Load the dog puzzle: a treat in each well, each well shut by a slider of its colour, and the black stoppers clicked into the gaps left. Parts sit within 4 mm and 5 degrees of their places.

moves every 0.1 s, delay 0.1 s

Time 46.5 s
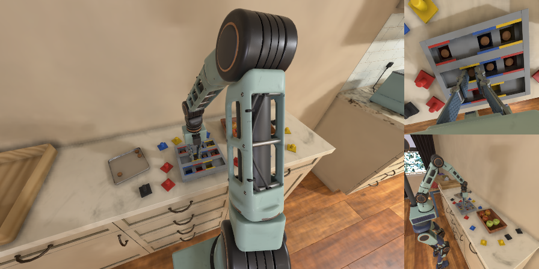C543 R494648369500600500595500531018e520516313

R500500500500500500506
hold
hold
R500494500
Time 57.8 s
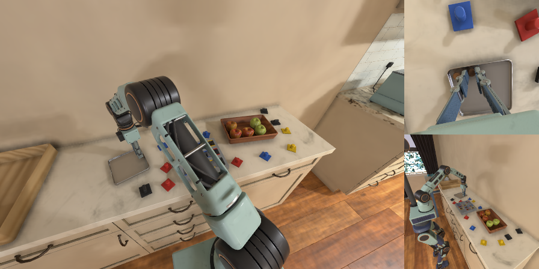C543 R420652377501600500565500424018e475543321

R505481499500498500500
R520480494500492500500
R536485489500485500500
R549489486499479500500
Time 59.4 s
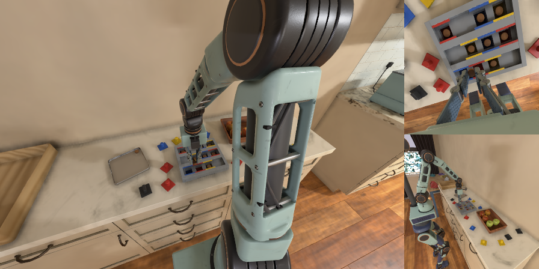C543 R495638354500600500597500525018e521508296

R505508500
hold
hold
hold
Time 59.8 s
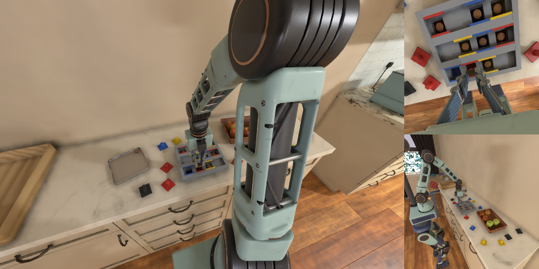C543 R499641353500600499595500531018e522508296

R500507499
R500514499
R500516500
R500514500
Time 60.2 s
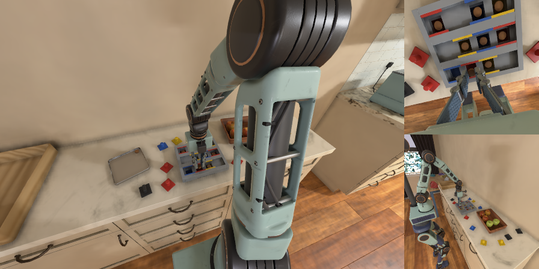C543 R499644353500600499595500531018e522509299

R500510500
R500505500
hold
hold
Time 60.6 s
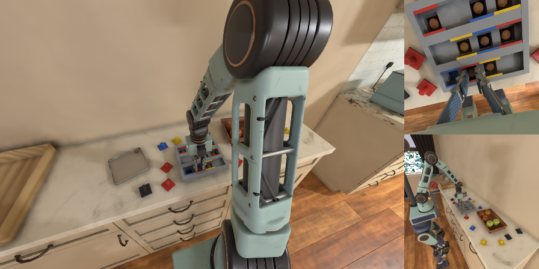C543 R499648353500600499595500531018e522511302

R500500501500500500510
R500500501500500500506
R500500500
hold
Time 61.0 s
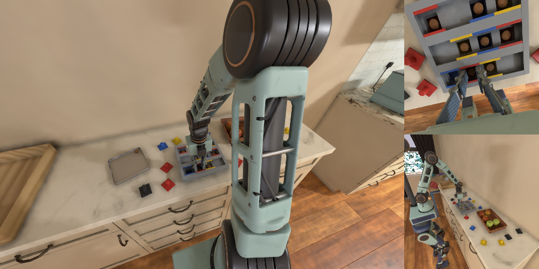C543 R499648353500600499595500531025e522511302

R500498500
R500490500
R497481501500500500505
R485480505
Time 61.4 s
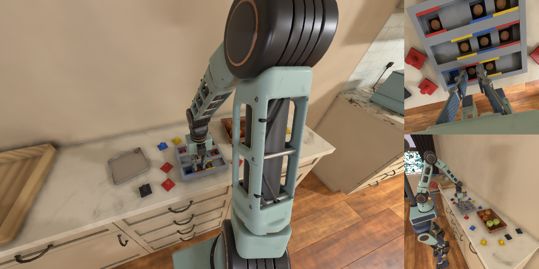C543 R499645353500600500595500531025e522510301

R471486510
R456493516
R446497519
R442499520
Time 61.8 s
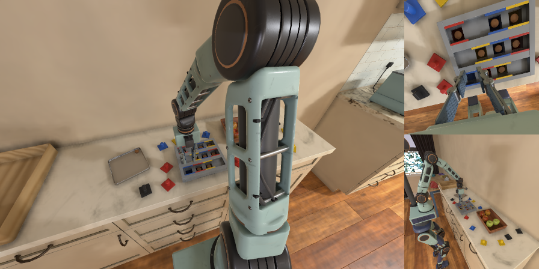C543 R484640358501600499595499531030e518511301

R441500521
R442500521
R441499521
R442499521e473524523
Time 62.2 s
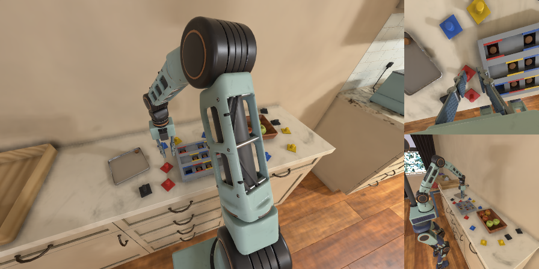C543 R459639368501600499595499531030e507518313

R442499521e472527522
R442499521e468531519
R442499520
R446499520
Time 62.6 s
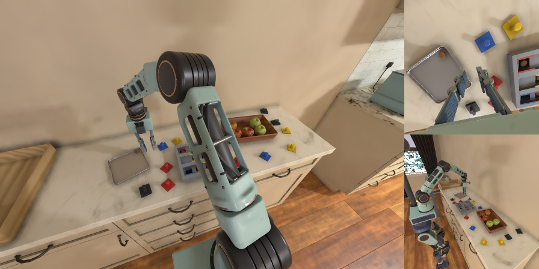C543 R433639377501600499595499531030e493531323

R453500518
R465505513
R477510509
R489510505
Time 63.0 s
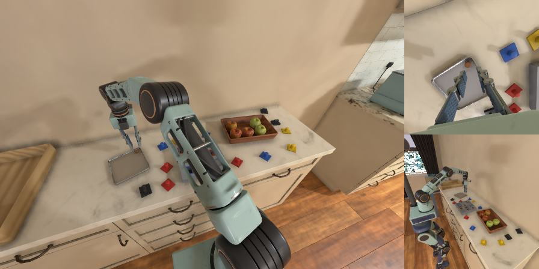C543 R414641384501600499595499531030e477550328

R497507502
R500503500
R500501500
hold
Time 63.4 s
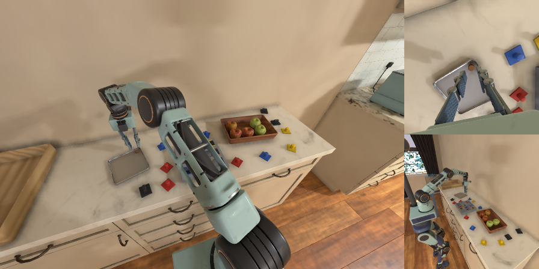C543 R413643384501600500595499531030e477551329

hold
R500510500500500500483
R500519500
R500522500
R500516500
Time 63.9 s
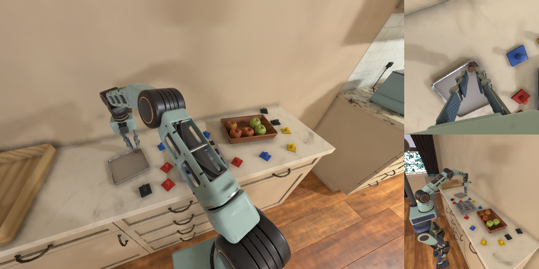C543 R413647384501600500595499531016e476553329

R500510499
hold
R497501496
R495502492
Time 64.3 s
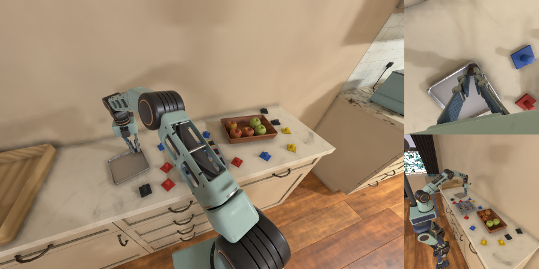C543 R413652384501600500595499531013e476554330

R493502489
R494501490500500500500
R496501494
R498499497500500500517
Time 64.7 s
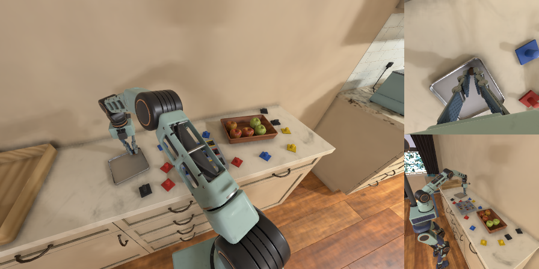C543 R411652381501600500595499531013e474553328

R499489499
R500478500
R501477501
R501485501
